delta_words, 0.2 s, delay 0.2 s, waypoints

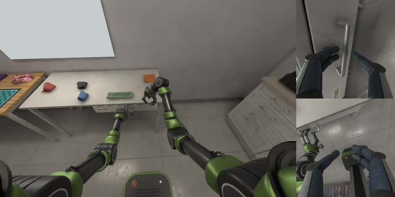R 8 658 530, -5 100 1, 99 5 -15, 30, tips 0 -24 146, 12 23 146, -12 23 147. L -228 890 601, -4 58 81, 3 81 -58, 31, tips 0 25 146, 12 -24 147, -12 -24 147. Base. Head -3 49. Camera 1600, 0 75 66, 100 0 0

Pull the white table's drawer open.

R near 1 tipright 1 open 1t500500500i500501500m500500500 L left 1 close 11t500495500i500504500m500505500 B500500500 E499501
